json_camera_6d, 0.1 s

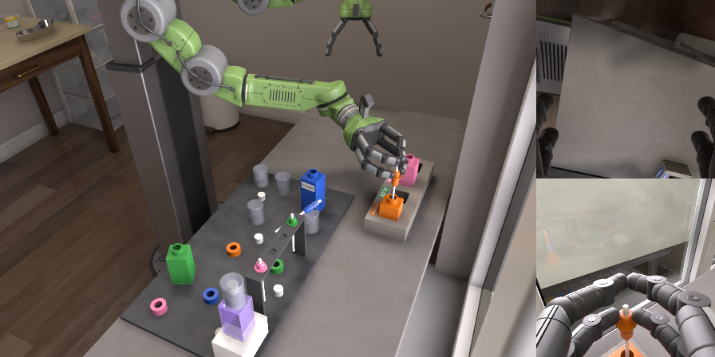R 259 -28 910, 43 64 -63, -90 30 -31, 0, tips 18 -5 146, 18 8 146, -18 13 146, -18 -13 146. L 255 -381 1342, 3 89 45, 98 5 -18, 126, tips 18 74 147, 18 -74 147, -18 -74 147, -18 74 147. Base. Camera 1453, -6 -80 -59
{"right": {"position": [0.259, -0.028, 0.910], "rotation": [0.013, -0.708, -0.706, -0.902, 0.296, -0.314], "gripper": 0.000, "thumb": [0.018, -0.005, 0.146], "index": [0.018, 0.008, 0.146], "middle": [-0.018, 0.013, 0.146], "ring": [-0.018, -0.013, 0.146]}, "left": {"position": [0.255, -0.381, 1.342], "rotation": [0.181, -0.449, 0.875, 0.983, 0.051, -0.177], "gripper": 0.126, "thumb": [0.018, 0.074, 0.147], "index": [0.018, -0.074, 0.147], "middle": [-0.018, -0.074, 0.147], "ring": [-0.018, 0.074, 0.147]}, "base": [0.000, 0.000, 0.000]}

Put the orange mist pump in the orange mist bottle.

{"right": {"position": [0.260, -0.006, 0.928], "rotation": [0.018, -0.705, -0.709, -0.902, 0.295, -0.316], "gripper": 0.001, "thumb": [0.018, -0.002, 0.145], "index": [0.018, 0.004, 0.144], "middle": [-0.018, 0.008, 0.145], "ring": [-0.018, -0.008, 0.145]}, "left": {"position": [0.255, -0.381, 1.342], "rotation": [0.181, -0.450, 0.875, 0.983, 0.051, -0.177], "gripper": 0.126, "thumb": [0.018, 0.074, 0.147], "index": [0.018, -0.074, 0.147], "middle": [-0.018, -0.074, 0.147], "ring": [-0.018, 0.074, 0.147]}, "base": [0.000, 0.000, 0.000]}
